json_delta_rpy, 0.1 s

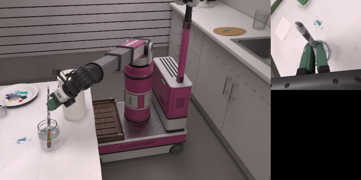R 496 820 184, 73 -14 -67, -49 -79 -37, 8. Camera 356 1716 803, -19 -82 -54, -98 21 2

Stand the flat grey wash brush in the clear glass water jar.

{"arm": {"grip": 0.00}}
